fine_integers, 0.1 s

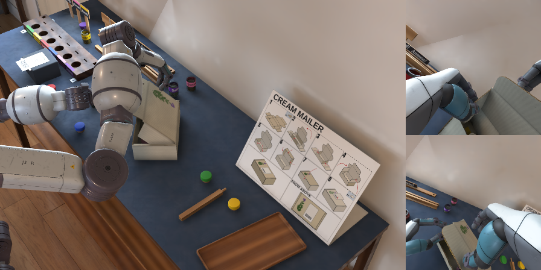R 726 132 224, -14 -1 -99, 98 11 -14, 69, tips 22 13 153, 30 103 154, 5 103 154. L 736 221 108, 74 -64 -19, -67 -72 -18, 0, tips 24 -48 153, 31 -70 155, 6 -65 153. Base. Camera 453 -1179 1324, 24 66 -71, 94 -34 0
72632,13246,22378,-20303,-22653,1498,6924,2172,1335,15313,3006,10296,15443,543,10301,15450,73552,22117,10798,19810,-9544,17414,0,2412,-4795,15274,3097,-6955,15533,601,-6460,15253,0,0,0

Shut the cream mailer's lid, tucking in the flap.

71163,13604,19867,-20699,-22885,961,6983,2159,1251,15317,3000,10254,15436,545,10317,15453,73591,22179,10697,19807,-9590,17378,45,2514,-6322,14714,2970,-5583,15018,651,-6249,15169,-3,2,0
